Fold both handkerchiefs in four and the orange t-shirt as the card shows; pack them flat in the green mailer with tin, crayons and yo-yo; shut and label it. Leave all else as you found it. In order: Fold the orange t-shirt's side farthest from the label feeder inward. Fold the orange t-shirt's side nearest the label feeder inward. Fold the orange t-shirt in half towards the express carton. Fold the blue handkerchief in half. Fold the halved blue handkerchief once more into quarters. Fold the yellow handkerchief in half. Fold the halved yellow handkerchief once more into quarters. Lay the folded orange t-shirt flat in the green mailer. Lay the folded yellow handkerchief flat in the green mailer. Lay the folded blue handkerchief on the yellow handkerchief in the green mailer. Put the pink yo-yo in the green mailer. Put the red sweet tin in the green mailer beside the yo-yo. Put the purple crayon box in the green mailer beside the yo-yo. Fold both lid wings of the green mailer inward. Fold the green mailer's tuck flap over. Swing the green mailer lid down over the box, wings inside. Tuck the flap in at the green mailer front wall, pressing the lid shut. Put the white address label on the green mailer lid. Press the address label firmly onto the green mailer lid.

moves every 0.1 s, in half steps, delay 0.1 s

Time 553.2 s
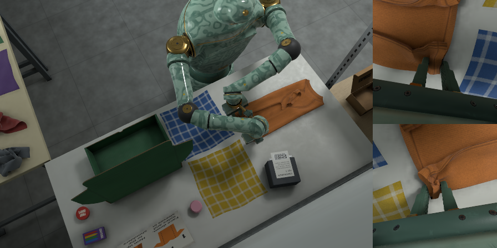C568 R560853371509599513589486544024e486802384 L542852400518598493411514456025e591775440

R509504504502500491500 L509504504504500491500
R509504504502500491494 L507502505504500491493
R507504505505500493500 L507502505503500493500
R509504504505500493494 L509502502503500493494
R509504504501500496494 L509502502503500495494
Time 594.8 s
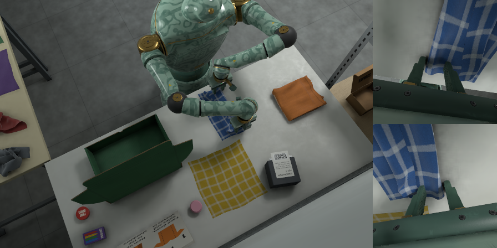C568 R545853384497600498589503545036e475796393 L520852435496600498411496455037e589775456

L500502500
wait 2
R498502500498500502494 L498502500498500500494
R496500499499500504488 L496502499498500502488
R493500497497500505500 L494502499499500504500
R493500497497500505493 L493502497497500505493
R491502496497500507500 L493502497497500505500
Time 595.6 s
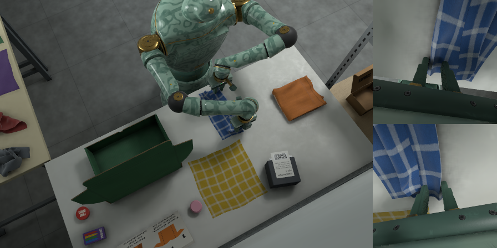C568 R544853384494600497589507545018e476796394 L520852435494600497411493455019e590775456

R491502496497500507494 L493502497497500505494
R491502496497500507500 L491502496497500507500
R491502496497500505494 L491502496497500507494
R491502496498500502494 L493504495499500504493
R493502497498500502495 L494504499
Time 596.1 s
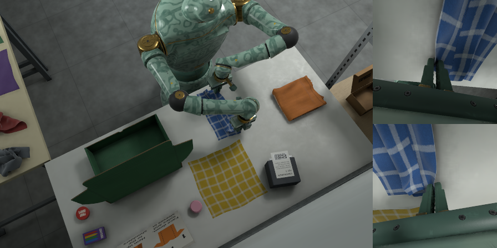C568 R542853383490599495589511545004e477794394 L518852434489599495411488456006e591777457

R496502499 L496504499
hold
L500504500500500498490
hold
hold
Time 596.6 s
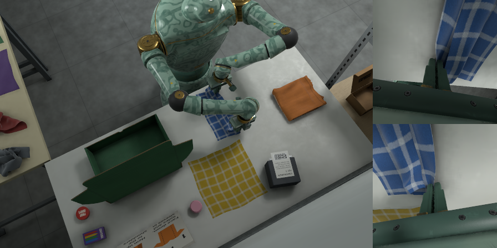C568 R542853382489599494589512545002e476794394 L517852434489599494411488455002e591777457

hold
hold
R496482499502500498500 L496484501502500498500e494492499
R493462497503500495500 L494464499503500495500e488478500
R494452499503500493500 L489454498503500493500
R494452499503500493500 L489452498501500494500
